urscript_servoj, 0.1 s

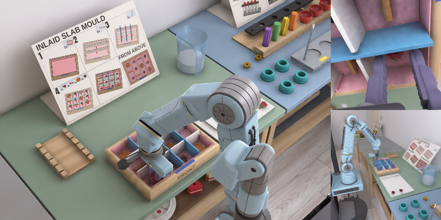R joints -2 7 13 134 -15 45 95, 370 78 830, 0 0 -100, -100 0 0, 26. Torso joints 340. Base. Camera -341 642 2014, 53 -46 -71, -65 -76 0
servoj([-0.0413, 0.1219, 0.2227, 2.3426, -0.2547, 0.7898, 1.6656])
rq_move(164)
set_torso([0.340])
set_base([0.000, 0.000, 0.0000])

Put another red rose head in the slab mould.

servoj([-0.0073, 0.0486, 0.2049, 2.2877, -0.2670, 0.9383, 1.5469])
